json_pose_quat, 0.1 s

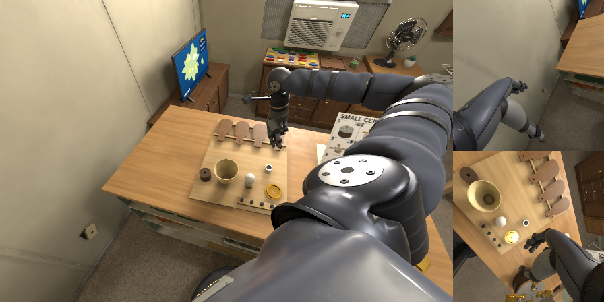R 315 -462 303, -67 26 -70, 54 -48 -70, 36, tips 15 21 124, 24 72 125, 6 72 125, -10 40 66, -21 39 60. L 380 332 493, 0 0 -100, -100 0 0, 96, tips 15 12 123, 21 -106 124, 4 -106 125, -13 -107 122, -28 -104 102. Base. Head -40 50. Camera 109 -49 777, 49 -41 -77, -64 -77 0
{"right": {"position": [0.315, -0.462, 0.303], "rotation": [0.292, -0.820, -0.419, 0.257], "gripper": 0.036, "thumb": [0.015, 0.021, 0.124], "index": [0.024, 0.072, 0.125], "middle": [0.006, 0.072, 0.125], "ring": [-0.010, 0.040, 0.066], "little": [-0.021, 0.039, 0.060]}, "left": {"position": [0.380, 0.332, 0.493], "rotation": [0.000, 0.707, -0.707, 0.000], "gripper": 0.096, "thumb": [0.015, 0.012, 0.123], "index": [0.021, -0.106, 0.124], "middle": [0.004, -0.106, 0.125], "ring": [-0.013, -0.107, 0.122], "little": [-0.028, -0.104, 0.102]}, "base": [0.000, 0.000, 0.000], "head": [-0.695, 0.880]}

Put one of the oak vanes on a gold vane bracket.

{"right": {"position": [0.323, -0.477, 0.307], "rotation": [0.312, -0.769, -0.508, 0.232], "thumb": [0.014, 0.021, 0.125], "little": [-0.021, 0.039, 0.059]}, "head": [-0.694, 0.880]}
